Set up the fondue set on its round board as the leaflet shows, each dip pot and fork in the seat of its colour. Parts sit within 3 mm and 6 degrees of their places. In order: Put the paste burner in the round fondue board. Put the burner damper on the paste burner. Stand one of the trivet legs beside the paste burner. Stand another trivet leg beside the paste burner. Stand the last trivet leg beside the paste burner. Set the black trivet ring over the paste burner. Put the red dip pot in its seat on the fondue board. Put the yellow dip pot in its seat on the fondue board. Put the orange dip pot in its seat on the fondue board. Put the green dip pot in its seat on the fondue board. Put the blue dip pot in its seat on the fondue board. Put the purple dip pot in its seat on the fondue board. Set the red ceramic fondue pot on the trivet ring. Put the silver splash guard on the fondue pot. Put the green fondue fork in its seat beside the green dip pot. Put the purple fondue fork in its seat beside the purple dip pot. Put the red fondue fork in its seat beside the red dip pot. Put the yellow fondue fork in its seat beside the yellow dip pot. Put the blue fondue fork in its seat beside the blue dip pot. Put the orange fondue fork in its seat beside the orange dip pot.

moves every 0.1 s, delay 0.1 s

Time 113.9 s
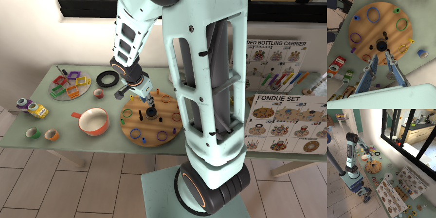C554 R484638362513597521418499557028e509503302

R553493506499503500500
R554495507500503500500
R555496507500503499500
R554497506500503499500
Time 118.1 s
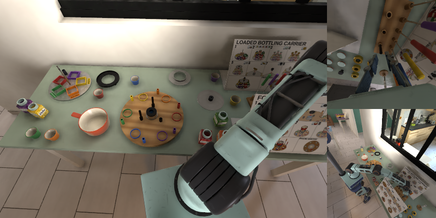C554 R675651386521597514443500582028e594557325

R501512500
R501517500
R501518500
R500516500
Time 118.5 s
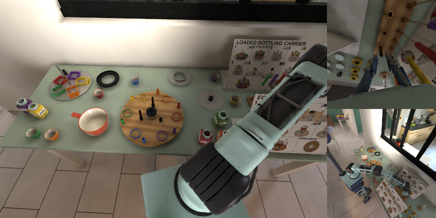C554 R676657386520597514443500582028e595559326

R500510501
R500505500
hold
hold
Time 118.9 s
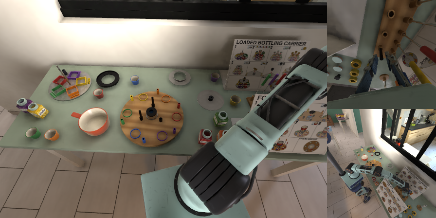C554 R676660386521597514443500582028e596562326

R500500500500500500472
hold
hold
hold
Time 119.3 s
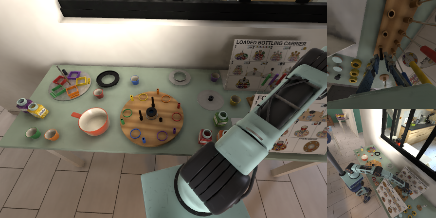C554 R676660386521597514443500582013e596562326

hold
hold
R500498500
R500487500
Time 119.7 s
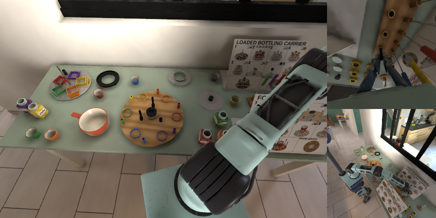C554 R676660386521597514443500582011e596562326

R498475500
R490465499
R479463499
R464468498500499500500e478450492
